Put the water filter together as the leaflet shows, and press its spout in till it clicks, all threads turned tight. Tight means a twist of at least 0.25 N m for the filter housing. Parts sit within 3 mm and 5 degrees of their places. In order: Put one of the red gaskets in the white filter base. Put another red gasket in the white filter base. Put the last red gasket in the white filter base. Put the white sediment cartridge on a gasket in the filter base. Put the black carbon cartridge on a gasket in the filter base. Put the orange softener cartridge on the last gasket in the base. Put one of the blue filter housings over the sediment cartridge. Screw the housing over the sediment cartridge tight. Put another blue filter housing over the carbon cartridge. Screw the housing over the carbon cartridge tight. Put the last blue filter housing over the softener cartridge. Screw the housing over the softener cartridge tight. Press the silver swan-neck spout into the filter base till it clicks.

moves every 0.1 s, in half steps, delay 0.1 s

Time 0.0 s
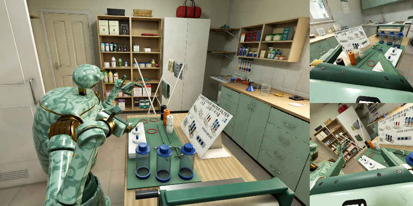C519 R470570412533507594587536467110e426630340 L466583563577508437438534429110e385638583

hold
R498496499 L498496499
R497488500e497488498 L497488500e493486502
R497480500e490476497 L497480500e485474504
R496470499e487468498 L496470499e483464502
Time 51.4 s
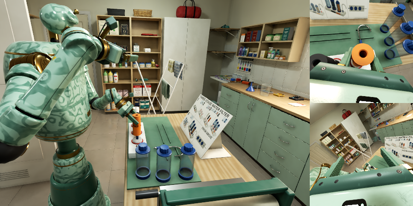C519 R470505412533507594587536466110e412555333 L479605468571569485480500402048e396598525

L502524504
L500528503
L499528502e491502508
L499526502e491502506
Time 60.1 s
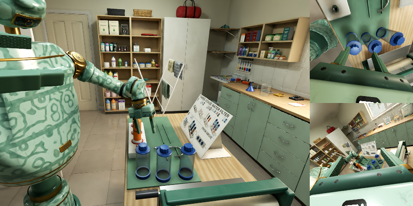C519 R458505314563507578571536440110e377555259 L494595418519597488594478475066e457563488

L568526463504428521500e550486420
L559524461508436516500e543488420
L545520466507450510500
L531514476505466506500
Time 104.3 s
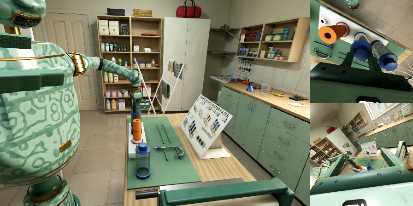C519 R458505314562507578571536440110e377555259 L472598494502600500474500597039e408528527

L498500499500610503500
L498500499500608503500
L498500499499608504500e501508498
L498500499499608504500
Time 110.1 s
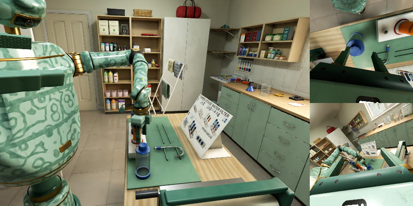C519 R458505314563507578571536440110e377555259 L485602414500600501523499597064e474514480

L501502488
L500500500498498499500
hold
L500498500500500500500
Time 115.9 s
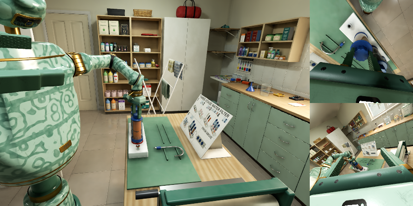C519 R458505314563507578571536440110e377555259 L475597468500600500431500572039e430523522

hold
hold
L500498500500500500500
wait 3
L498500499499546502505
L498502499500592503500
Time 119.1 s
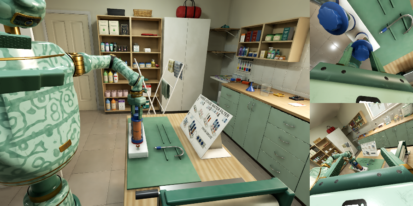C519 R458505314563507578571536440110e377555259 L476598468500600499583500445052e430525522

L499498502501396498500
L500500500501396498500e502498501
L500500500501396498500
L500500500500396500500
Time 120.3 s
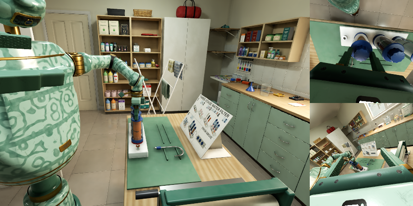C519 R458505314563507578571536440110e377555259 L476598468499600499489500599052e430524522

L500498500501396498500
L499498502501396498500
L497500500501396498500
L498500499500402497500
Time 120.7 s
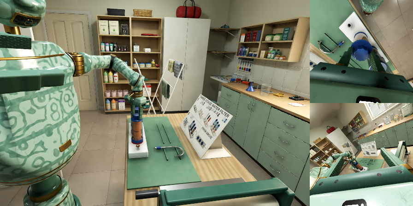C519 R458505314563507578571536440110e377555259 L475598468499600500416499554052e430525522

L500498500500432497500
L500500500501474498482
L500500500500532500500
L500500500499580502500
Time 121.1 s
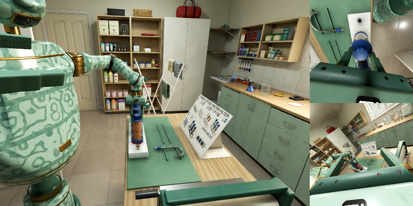C519 R458505314563507578571536440110e377555259 L476598468500600500402500520039e430525522

L498500499500602503500
L497500500500606503500
L497500500499606504500e503500500
L497500500499604504500
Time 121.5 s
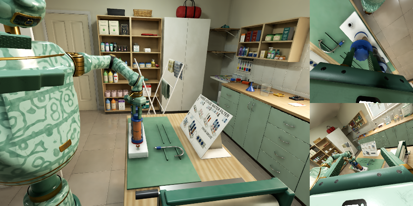C519 R458505314563507578571536440110e377555259 L476598468501600499434501575039e430525522

L497500500500604503500
L497500500500604503500
L497500500500604503500e504500501
L497500500500604503500
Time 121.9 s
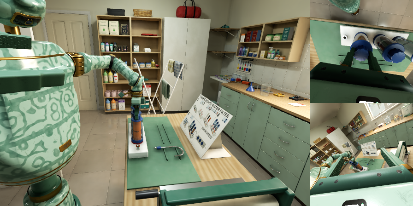C519 R458505314563507578571536440110e377555259 L476598468500600499507501600039e430525522

L497500500500604503500
L497500500499604504500
L497500500499604504500e504498501
L497500500499604504500
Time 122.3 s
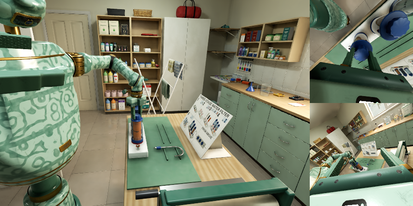C519 R458505314563507578571536440110e377555259 L476599468500600499582500557039e430525522

L497500500499604504500
L497500500499606504500
L499500502499606504500
L499500502499604504500
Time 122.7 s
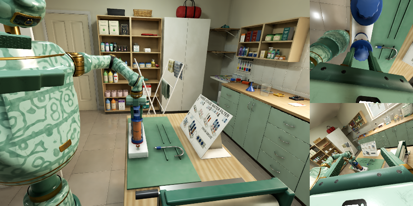C519 R458505314563507578571536440110e377555259 L476599468501600499600499492039e429525522

L499500502502604504500
L499500502502604504500
L499500502502604504500
L499500502502598504500
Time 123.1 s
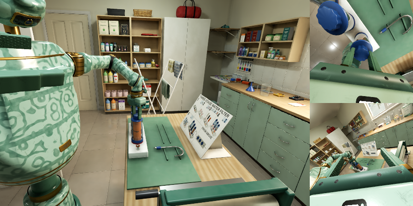C519 R458505314562507578571536440110e377555259 L476599468501600499564498423039e429525522

Re501500498 L499500502502566504500e507494498
L499500502503532502500
L499500502502514501500
hold
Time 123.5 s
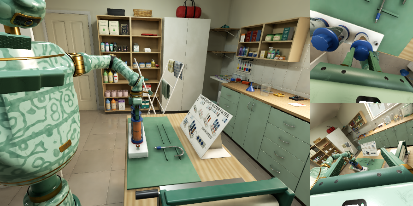C519 R458505314563507578571536440110e377555259 L476599468500600499518499402039e430524522

hold
hold
L499500502502454501513
L499500502503408500500
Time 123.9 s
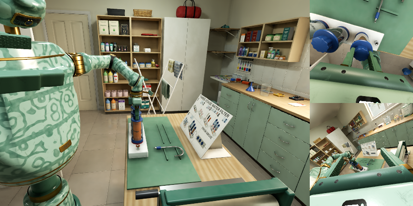C519 R458505314563507578571536440110e377555259 L476599468500600499530499404041e430524522

L499500502503390500500
L498498499503390500500
L500498497501390498500
L500500500501392498500
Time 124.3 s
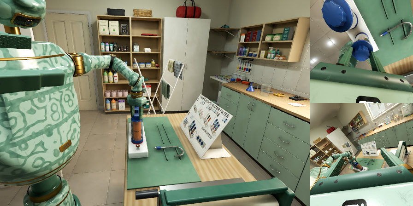C519 R458505314563507578571536440110e377555259 L475599468500600500585500448052e430525522

L499500502501392498500
L500500500501390498500
L500500500501390498500
L500500500501392498500
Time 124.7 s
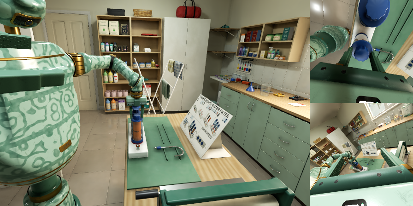C519 R458505314563507578571536440110e377555259 L476599468500600500593500537052e430525522

L500498500501392498500
L500498500501392498500
L500500500500390497500
L500500500500390497500
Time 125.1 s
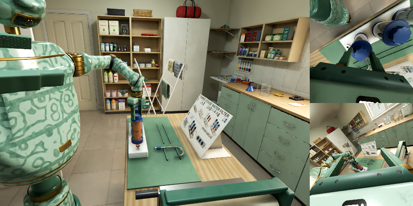C519 R458505314563507578571536440110e377555259 L476599468500600500546500589052e430525522

Re501500498 L498498499501392498500e503492500
L497500500501392498500
L500498500501386498500
L499500502500394500500
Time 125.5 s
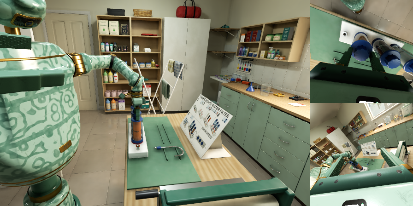C519 R458505314563507578571536440110e377555259 L476599468500600500465500594052e430524522

L500500500501430498500
L500500500501474498482
L500498500500534500500
L499498502499584502500
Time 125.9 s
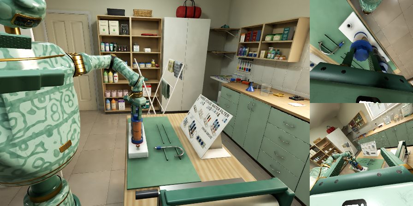C519 R458505314563507578571536440110e377555259 L476599468500600500433500574040e431524522

L499498502499606502500
L499498502498610503500
L500498500498608503500
L500498500498608503500
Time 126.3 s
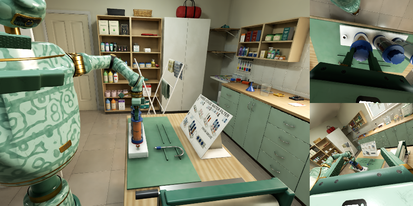C519 R458505314563507578571536440110e377555259 L476599468500600500505500600040e430525522

L500498500499608502500
L500498500498608503500
L498498499498608503500
L497498500498610503500
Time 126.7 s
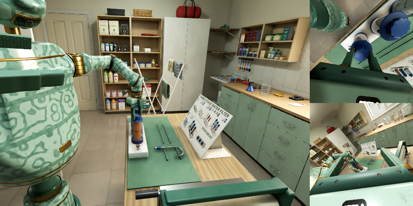C519 R458505314562507578571536440110e377555259 L476599468500600500576500565040e430525522

L497500500499610504500
L497500500499608504500
L497500500499608504500e508496499
L497500500501608506500
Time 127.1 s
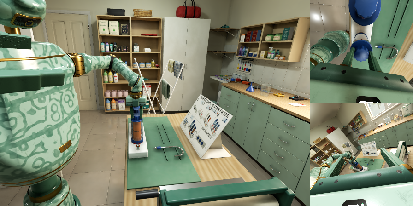C519 R458505314563507578571536440110e377555259 L476599468502600499599498489040e429525522

L497500500501608506500
L497500500501608506500
L497500500501608506500
L497500500502608504500
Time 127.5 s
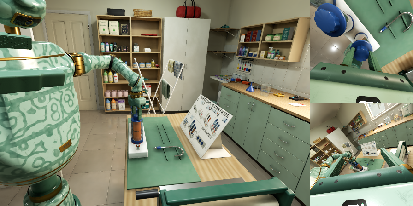C519 R458505314563507578571536440110e377555259 L476599468501600498560498420040e429525522

L497500500502608504500
L497500500502610504500
L497500500502610504500
L497500500502602501490
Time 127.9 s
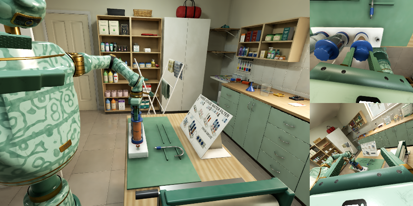C519 R458505314563507578571536440110e377555259 L476599468500600498482499402040e430525522

L497500500502572501500
L497498500502540501500
L497498500502524501500
L497498500502520501500
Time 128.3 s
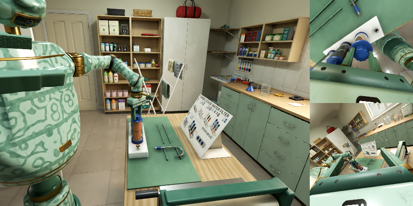C519 R459505314563507578571536440110e377555259 L476599468500600499439499421039e430525522

L497498500502520501500
L497498500502520501500
L497498500502522501500
L498498499500496500500
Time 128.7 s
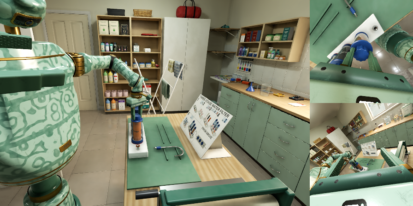C519 R459505314563507578571536440110e377555259 L476599468500600499429499430039e430525522

hold
hold
hold
hold
L497498500500504500500
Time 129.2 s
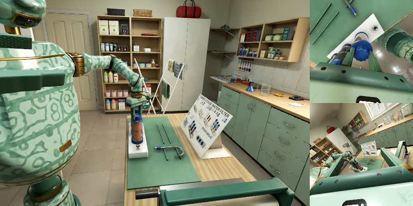C519 R458505314563507578571536440110e377555259 L476599468500600499430499429039e430525522

L497498500500512500500
hold
L498498499500508500500
hold
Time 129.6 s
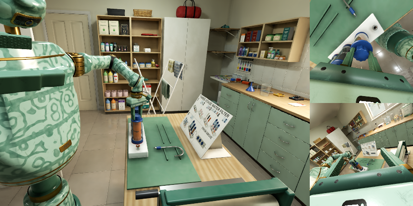C519 R458505314562507578571536440110e377555259 L476599468500600499428500431039e430525522

hold
L497498500500504500519
hold
hold
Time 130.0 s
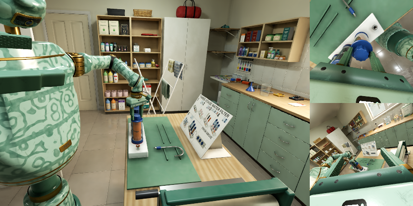C519 R458505314563507578571536440110e377555259 L475599468500600499427499432059e430525522

L500500500
L503496500
L500478500
L503460500
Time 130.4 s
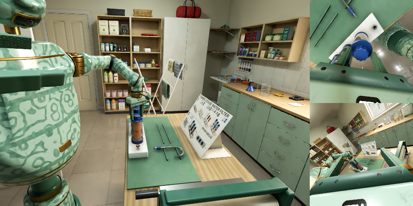C519 R458505314563507578571536440110e377555259 L476598468500600499426499432058e430525522

L524454495500490503497
L546460492502480504500
L564482488504472508497
L572504487506468509495
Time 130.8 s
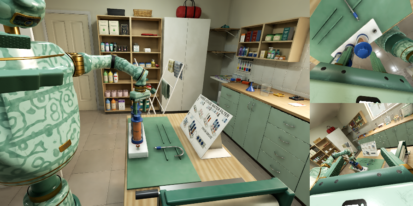C519 R458505314563507578571536440110e377555259 L482590467498600499433498426054e433524521

L566528489506466509500
L553546489504466508500
L540562493504466508500e549512464
L532574494505466506495e545516464
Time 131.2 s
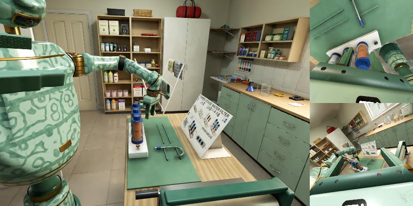C519 R458505314563507578571536440110e377555259 L496599464488599501458496410050e450526510

L528580496505466506500
L528580496505466506497
L526580495505466506500
L526582495505466506497
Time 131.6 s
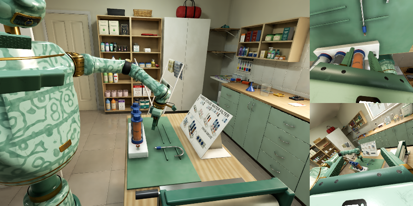C519 R458505314563507578571536440110e377555259 L503616462481598500483497402042e459533501

L525582496504466505500
L525576496504466505500
L522564497504472505500
L517550498502480504500
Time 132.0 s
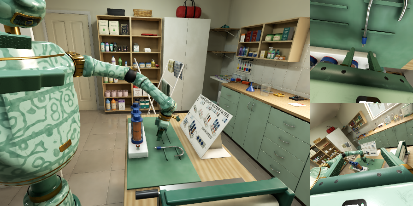C519 R458505314563507578571536440110e377555259 L508631461476597498505499400039e465540493

L508530499502488501500
L503512500
hold
hold
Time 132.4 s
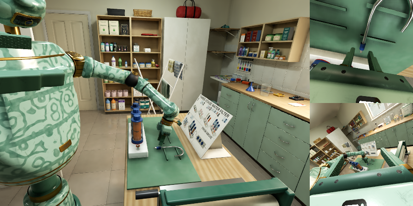C519 R458505314563507578571536440110e377555259 L510636460474597496513500401039e467546486

hold
L500512500
L501524498500498500500
L501534496
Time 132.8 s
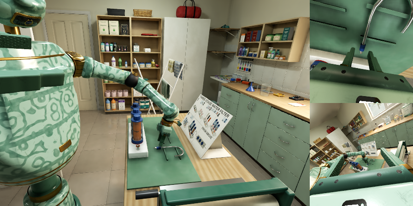C519 R458505314563507578571536440110e377555259 L510639460474597496513500401039e467547485

L500536497500498500500e505518476
L498534499
L498528499501500498500
L497516500
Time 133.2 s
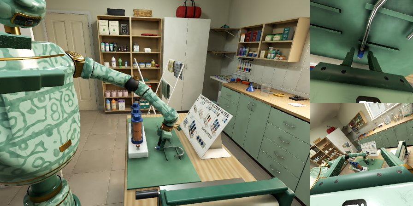C519 R458505314563507578571536440110e377555259 L510646460474596496514500401039e468551481

L498506499
L500500500
hold
L500498503500500500461
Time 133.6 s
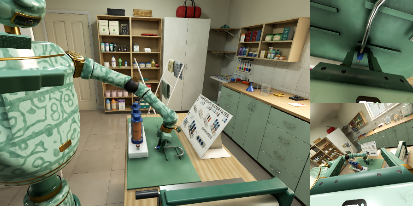C519 R458505314563507578571536440110e377555259 L510648460474597496514500401039e468552480

hold
L500500500
hold
hold
hold
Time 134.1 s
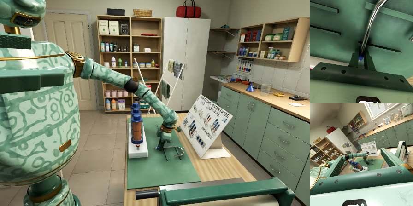C519 R458505314563507578571536440110e377555259 L510648460474597496514500401016e468552480

L498480499
L498462496501500496500
L498458483502500487500
L494462468504500475500
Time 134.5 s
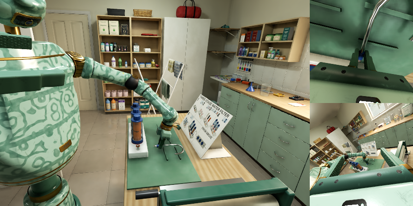C519 R459505314562507578571536440110e377555259 L510642459477597497514500401016e467549483

L493468460504500468500
L492476457504500465500
L492480454504500465500
L492480454504500465500e500480510
